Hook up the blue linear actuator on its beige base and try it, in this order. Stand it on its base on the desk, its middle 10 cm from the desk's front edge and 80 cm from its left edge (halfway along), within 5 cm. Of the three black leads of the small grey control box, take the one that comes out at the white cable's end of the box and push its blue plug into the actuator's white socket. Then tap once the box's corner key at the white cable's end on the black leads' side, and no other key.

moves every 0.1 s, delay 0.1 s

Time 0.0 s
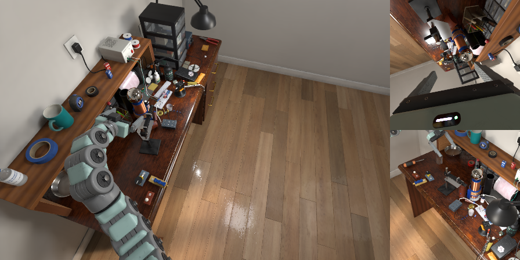C559 R426660362508558581404484521110e445646262

hold
B502499500
B508498500
B516496500
B525494500
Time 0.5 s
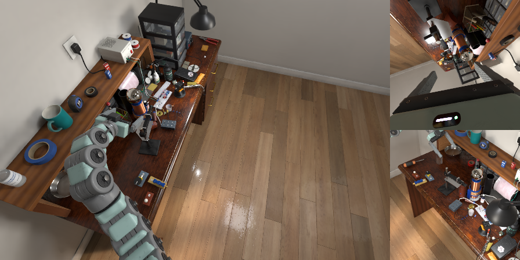C560 R426660362508558581404484521110e444646262

B532492499
B539490499
B545489500
B551488500
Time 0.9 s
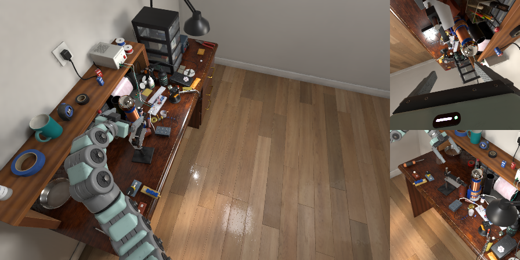C560 R426660362508558581404484521110e443646260

B556486499
B560485499
B562484499
B564484499
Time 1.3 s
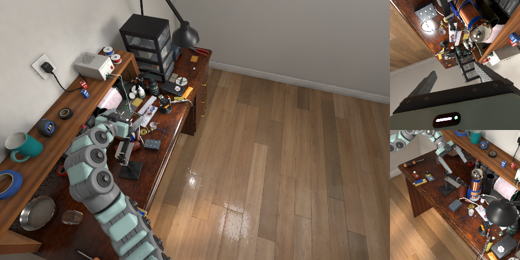C559 R426660362508558581404484521110e443646259

B566484499
B566484500
B565484500
B563484499
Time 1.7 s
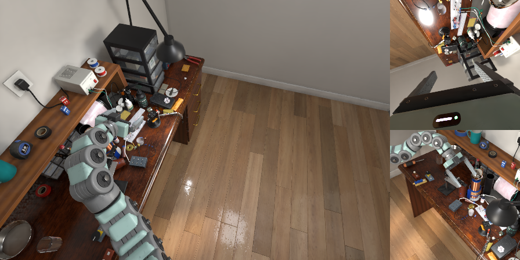C559 R426660362508558581404484521110e443646259

B560484499
B556486499
B552487499
B547488500
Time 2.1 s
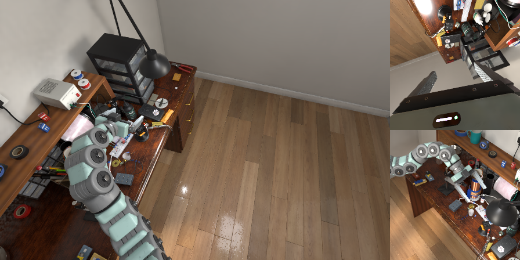C559 R426660362508558581403484521110e443646260

B540490500
B533492499
B526493499
B519495500
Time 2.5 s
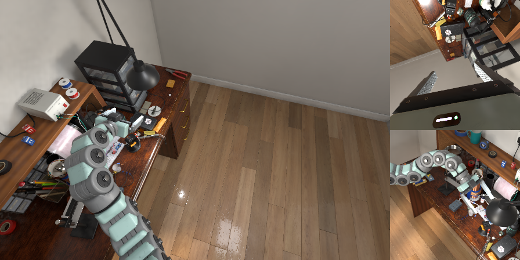C559 R426660362508558581403484521110e444646261

B511498500
hold
hold
R498505496499501503460
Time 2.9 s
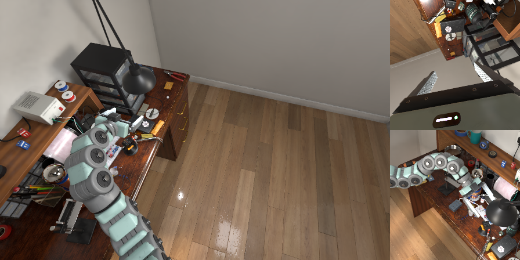C559 R426660362508558581404484521110e445646262

R495511492498502506460
R491521485497503511460
R486530478495505517500
R481539471493506522460
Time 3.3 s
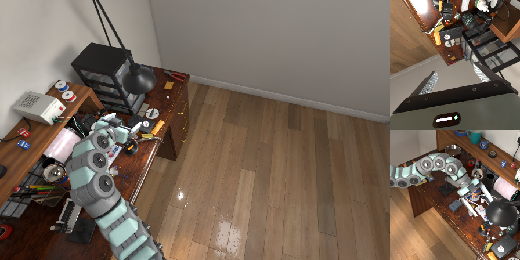C559 R423667357503562578407473525100e444648259

R477543468492507525460
R479546464491509526460
R479544462490510526460e498512462
R481541460489510525460e497508462
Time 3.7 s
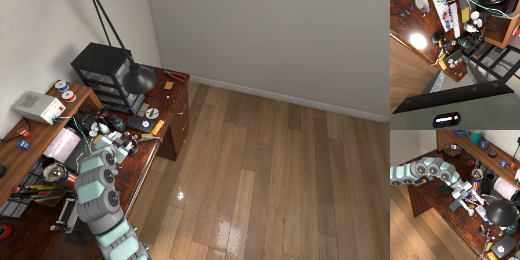C559 R414686343488570570427446541064e444654246

R484539458488511524461e498505464
R486535457486512523500e499502466
R487534455485512522500e498500468
R488531456485512522500
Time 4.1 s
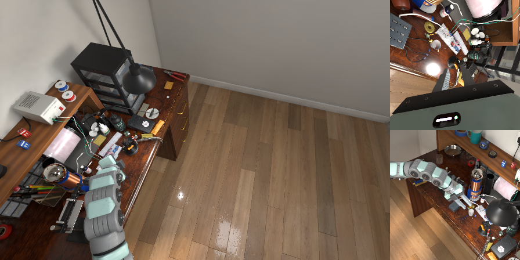C559 R408702324473576559458435564028e444656230

R489530454484513521500
R491526455483514520500
R492524454482514519500
R495520455481514517500
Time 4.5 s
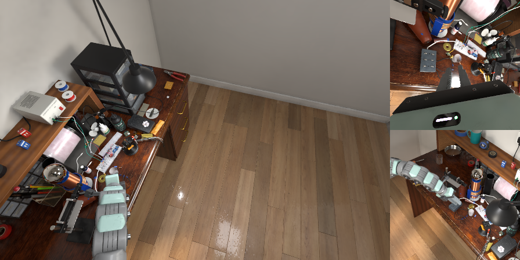C559 R404714304459578547492446584021e444655217

R496517454480514516500e504496479
R497515455480515516500e510503479
R498515455480515515500e511505479
R497512461482513513500e510504481
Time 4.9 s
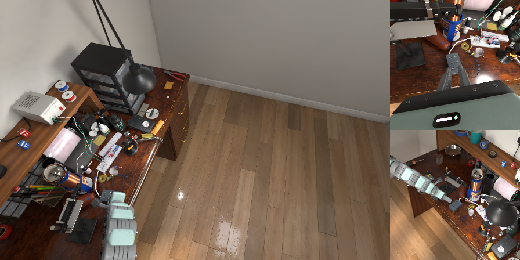C559 R402722284448579533523475594021e446654206

R497510467485510511500e509505485
R498507478490507508500e508505489
R499504487494504505500e506504494
R499502493496502502500e503502498
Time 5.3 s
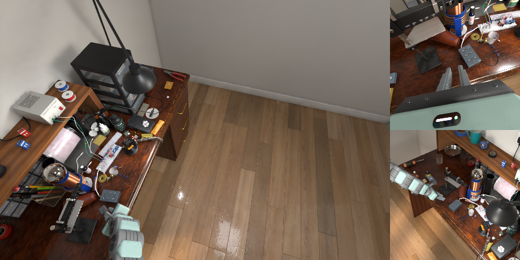C559 R402726272441577526538498592021e450656199

hold
hold
hold
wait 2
B503499501
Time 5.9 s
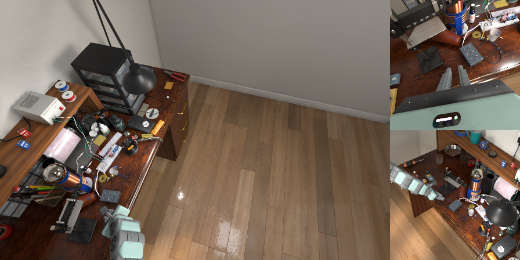C559 R402726271441577525539500592021e451657199

B511498505
B522497511
B533495516
B542493521
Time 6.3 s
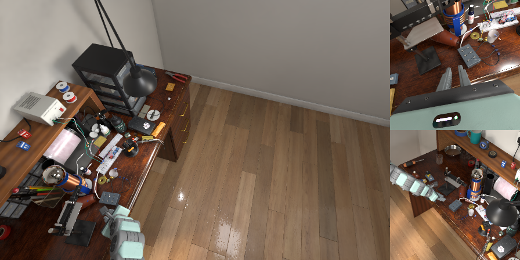C560 R402726271441577525539500592021e450657197

B550492525
B556492528
B560492530
B562491531
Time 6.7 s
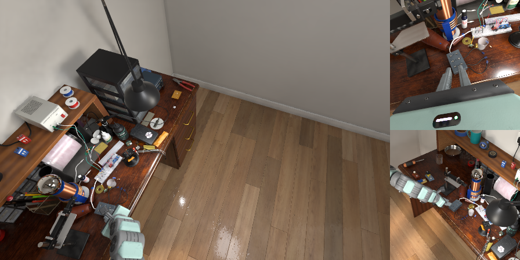C559 R402726271441577525539500592021e450657196

B562491531
B560491531
B556492529
B550493525
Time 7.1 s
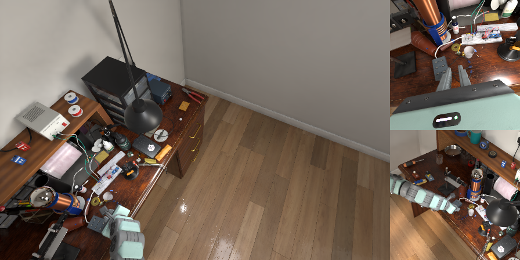C559 R402726271441577525539500592021e450657196

B542494521
B533495517
B523496512
B512498506
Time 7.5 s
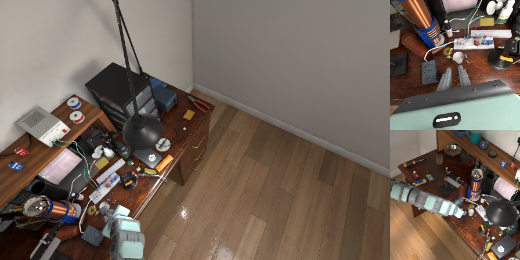C559 R402726271441577525539500592021e450657198

hold
hold
hold
hold
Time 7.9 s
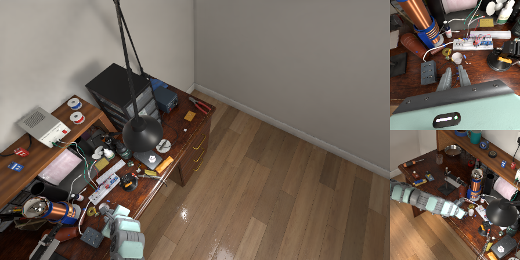C559 R402726271441577525539500592021e451657199

hold
R499502500499500498500
R498504501497500495500
R496506502495501490500
R495508503493502486500e482493517
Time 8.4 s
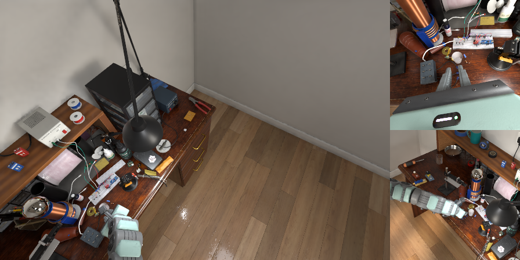C559 R401727271444579523539501592021e450656200

R493509505491502481500e477494525
R494511505490502478500e472494532
R494509505491502480500e473494534
R497508504492501483500
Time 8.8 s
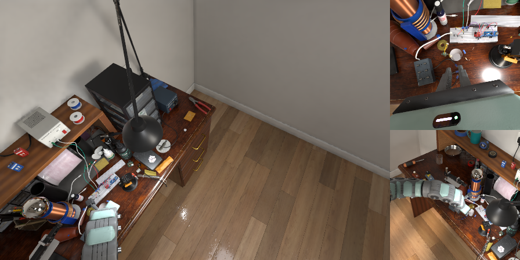C559 R398732272468594514542501591021e439653210

R499505504494501488500
R500502501496501493500
R500501500498500497500
hold
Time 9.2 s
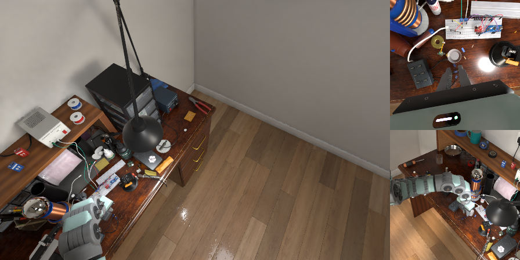C559 R397734274487599507544499590021e432652220

hold
hold
R499501500499500498500
R499503500497500495500
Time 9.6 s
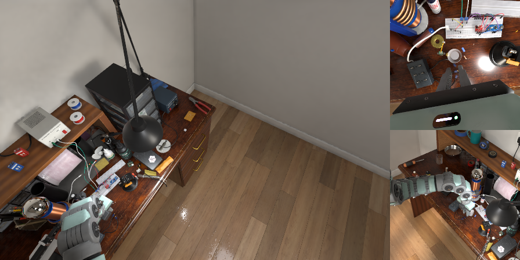C559 R397734273488599506544500590021e432652221

R499506500495500490500
R500509500492500486500
R500508501492500485500
R501507502492500486500
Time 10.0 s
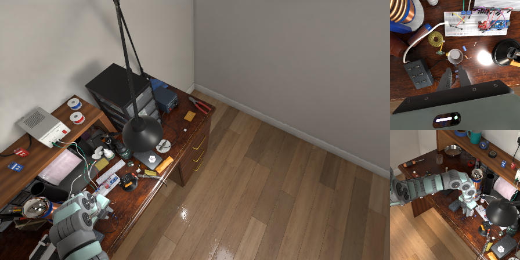C560 R397737273502600499544500590021e428651231

R499507499493500488500
R500507501494500490500e489489546
R501508499495500493500e489489539
R500507500496500496500e489486534
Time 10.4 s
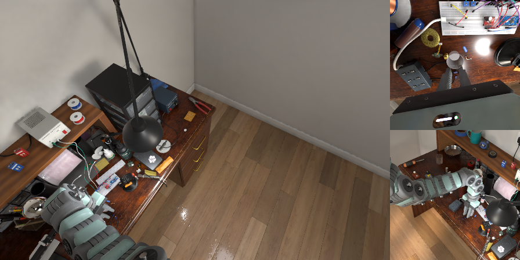C559 R397741273522597491543499590021e422647252

R502505500497501497479e492485524
R500501500e495491512
Re501498503
hold
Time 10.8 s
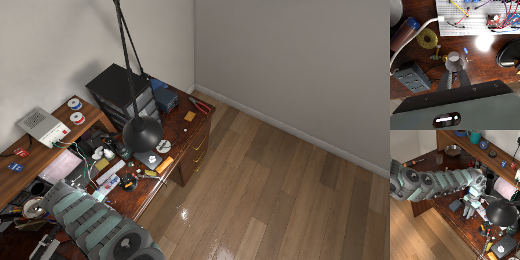C559 R397743273527595487544500590021e418641262

hold
hold
hold
hold
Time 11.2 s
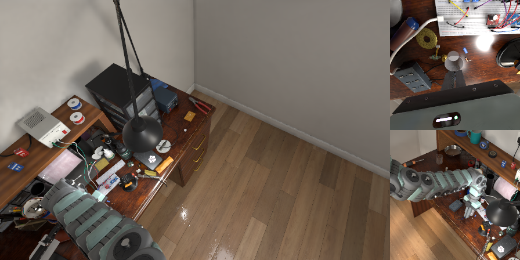C559 R397743273526596487544500590006e418641262

hold
hold
R503503498501499502500
R503503497503499505500
R504503496503499507500e522507483
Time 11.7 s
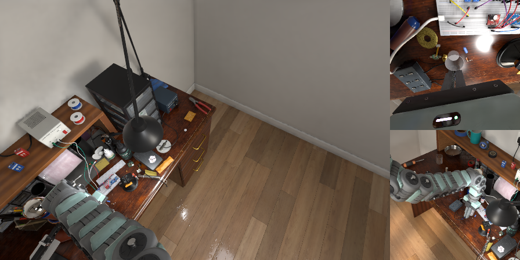C559 R398743273524596488543500590006e420642261

R502502497503500507500e518504484
R502502497502500506500
R500501497502500506500
R497499498503499507500
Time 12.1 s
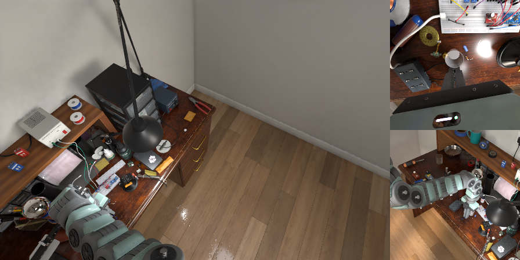C559 R398743273514599493543500590006e428644253

R498499498503499507500
R501498500504500508500
R503499501505500510500
R504500498506499510500
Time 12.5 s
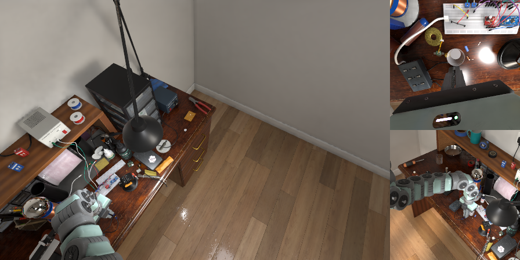C559 R397742273502600497542502591006e429645239

R505500498507498510500
R503499498507499511500
R501499497508499515500
R500498498509498519500e516512465
